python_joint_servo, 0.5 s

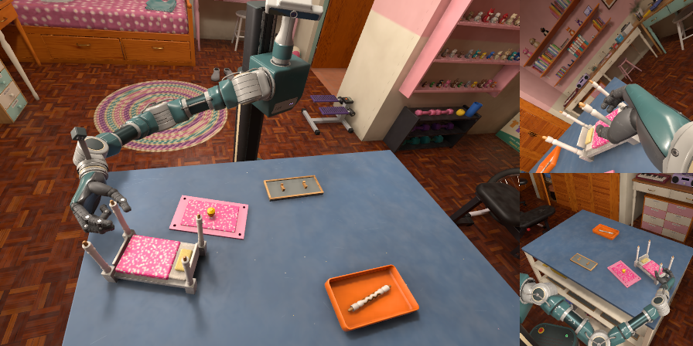R joints 130 123 -102 75 128 -45 26, 340 -719 117, 89 45 -10, 45 -89 -2, 32, tips 15 23 124, 24 70 125, 6 71 125, -10 40 65, -21 39 59. Torso joints 443. Base. Camera 733 -696 611, -48 49 -72, 61 79 13
arm.servo_j([2.270, 2.149, -1.773, 1.303, 2.235, -0.779, 0.451])
arm.gripper.move(0.032)
arm.move_thumb(0.015, 0.023, 0.124)
arm.move_index(0.024, 0.070, 0.125)
arm.move_middle(0.006, 0.071, 0.125)
arm.move_ring(-0.010, 0.040, 0.065)
arm.move_little(-0.021, 0.039, 0.059)
torso.move(0.443)
base.move(0.000, 0.000, 0.000)

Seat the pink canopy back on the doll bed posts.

arm.servo_j([2.006, 2.037, -1.414, 1.216, 2.079, -0.987, 0.563])
arm.gripper.move(0.033)
arm.move_index(0.024, 0.071, 0.125)
